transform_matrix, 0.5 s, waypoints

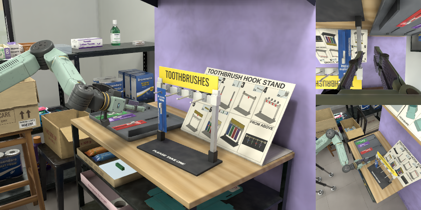R 808 -245 995, 92 19 -35, -20 98 1, 30. Base. Camera 304 -1254 1350, 49 82 -29, 86 -51 0
matrix: -0.344 -0.201 0.917 0.808 -0.056 0.980 0.193 -0.245 -0.937 0.015 -0.348 0.995; gripper: 0.030
base: 0.000 0.000 0.000

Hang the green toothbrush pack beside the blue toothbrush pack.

matrix: -0.789 -0.150 0.596 0.828 -0.108 0.988 0.106 -0.044 -0.605 0.020 -0.796 0.970
